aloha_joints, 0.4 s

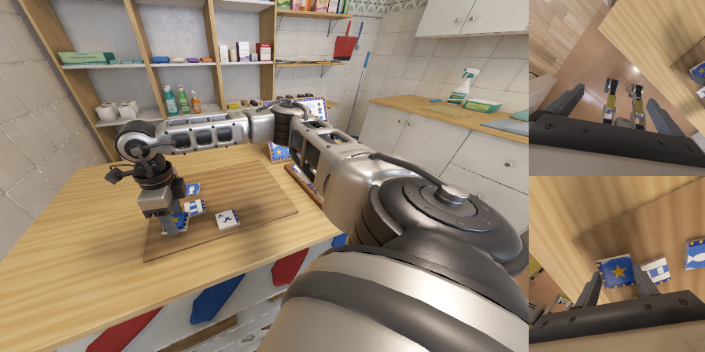R joints 91 41 -90 102 -90 90 11, 445 -160 49, 0 0 -100, 77 -64 0, 54. L joints 128 39 -98 104 -58 99 -114, 377 145 246, 0 0 -100, 0 -100 0, 110. Torso joints 379. Base. Head -52 36. Camera 95 -69 389, 50 -64 -58, -78 -62 0
[2.229, 0.686, -1.703, 1.818, -1.008, 1.726, -1.998, 1.00, 1.581, 0.714, -1.568, 1.780, -1.563, 1.578, 0.185, 0.49, 0.379, 0.000, 0.000, 0.000, -0.902, 0.621]

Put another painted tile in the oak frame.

[2.229, 0.686, -1.703, 1.819, -1.008, 1.726, -1.997, 1.00, 1.601, 1.060, -1.533, 1.969, -1.529, 1.628, 0.363, 0.41, 0.379, 0.000, 0.000, 0.000, -0.902, 0.621]
